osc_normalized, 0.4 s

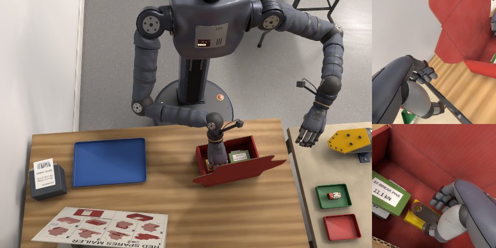R 522 3 48, -2 2 -100, 100 7 -2, 36, tips 15 21 124, 20 72 126, 4 72 126, -13 70 122, -27 70 109. L 504 313 202, 22 -14 -97, -83 49 -26, 47, tips 15 -18 124, 21 -79 126, 4 -81 125, -13 -84 122, -28 -87 109. Base. Camera 923 -246 1383, -40 9 -91, 14 99 4

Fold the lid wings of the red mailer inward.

[-0.009, -0.094, 0.418, 0.012, -0.062, 0.077, 0.09, 0.000, 0.006, 0.000, 0.000, 0.000, 0.000, 0.000, 0.000, 0.000, 0.000, 0.004, -0.006, 0.000, 0.000, 0.000, 0.000, 0.000, 0.000, 0.000, 0.000, 0.000, 0.32, 0.000, 0.006, 0.000, 0.000, 0.026, 0.000, 0.000, 0.043, 0.001, 0.000, 0.051, 0.002, 0.004, 0.048, 0.001, 0.000, 0.000, 0.000]
